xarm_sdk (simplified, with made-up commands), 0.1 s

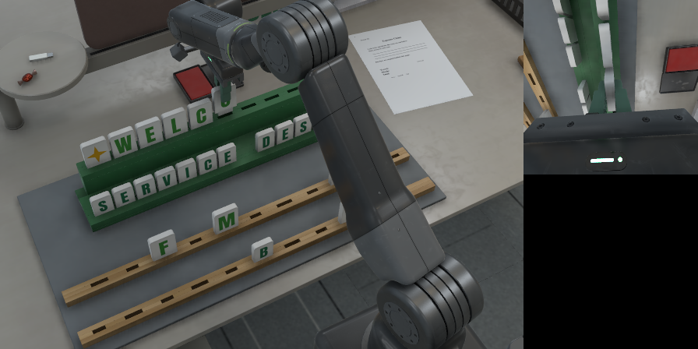R 705 50 165, 0 0 -100, 100 2 0, 11. Base. Camera -279 451 1223, 56 -28 -78, -45 -89 0
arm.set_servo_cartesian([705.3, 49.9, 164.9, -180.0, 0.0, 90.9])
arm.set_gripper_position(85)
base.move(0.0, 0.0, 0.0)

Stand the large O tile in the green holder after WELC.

arm.set_servo_cartesian([705.2, 50.4, 164.0, -180.0, 0.0, 90.9])
arm.set_gripper_position(0)
base.move(0.0, 0.1, 0.0)
